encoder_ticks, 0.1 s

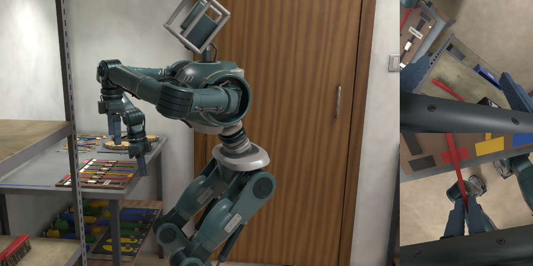R joints 100 10 -116 116 -85 58 -53, 284 12 42, -13 7 -99, -45 -89 0, 7. L joints 101 44 -84 113 -77 100 -110, 401 162 231, 0 0 -100, 0 100 0, 110. Torso joints 267. Base. Camera 582 1465 582, -33 -91 -26, -94 34 0
3183,2167,724,3369,1083,2713,1446,7,3195,2553,1096,3330,1168,3182,794,110,267,0,0,2048

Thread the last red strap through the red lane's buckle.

3183,2181,709,3351,1071,2718,1420,7,3195,2553,1096,3330,1168,3182,794,110,267,0,0,2048
